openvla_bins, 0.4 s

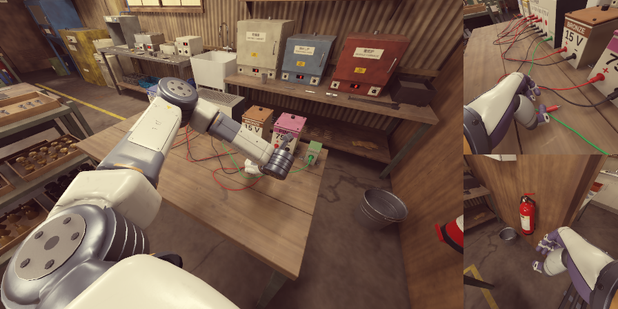R 522 115 242, 4 32 95, 100 6 -7, 22, tips 15 29 124, 21 65 126, 4 65 125, -12 66 122, -28 68 109. L 118 55 703, 32 40 86, 80 37 -47, 11, tips 17 -28 107, 17 -66 108, 7 -43 74, -10 -41 66, -22 -39 60. Base. Head 39 41. Camera 548, 0 -75 -66

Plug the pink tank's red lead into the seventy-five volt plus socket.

128 128 128 128 128 128 57 128 128 128 128 128 128 128 128 128 128 128 128 128 128 128 132 137 127 133 129 132 31 128 128 128 128 128 128 128 128 128 128 128 128 128 128 128 128 128 128 128 128
